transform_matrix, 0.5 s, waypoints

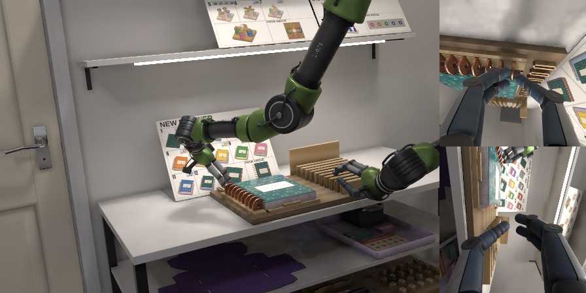R 268 140 901, 99 16 1, -4 18 98, 9, tips 0 -14 145, 12 12 147, -12 12 146. L 594 361 858, -8 -53 -84, 100 -7 -4, 9, tips 0 14 145, 12 -12 147, -12 -12 146. Base. Camera -792 1000 1295, 89 -41 -21, -43 -90 -8
right matrix: -0.151 -0.043 0.988 0.268 0.972 0.176 0.156 0.140 -0.181 0.983 0.015 0.901; gripper: 0.009; thumb: 0.000 -0.014 0.145; index: 0.012 0.012 0.147; middle: -0.012 0.012 0.146
left matrix: 0.037 0.996 -0.077 0.594 0.842 -0.072 -0.534 0.361 -0.538 -0.045 -0.842 0.858; gripper: 0.009; thumb: 0.000 0.014 0.145; index: 0.012 -0.012 0.147; middle: -0.012 -0.012 0.146
base: 0.000 0.000 0.000

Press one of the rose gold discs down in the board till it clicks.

right matrix: -0.151 -0.043 0.988 0.268 0.972 0.176 0.156 0.139 -0.181 0.983 0.015 0.902; gripper: 0.010
left matrix: 0.041 0.997 -0.069 0.593 0.912 -0.066 -0.404 0.350 -0.407 -0.046 -0.912 0.849; thumb: 0.000 0.013 0.145; middle: -0.012 -0.012 0.147
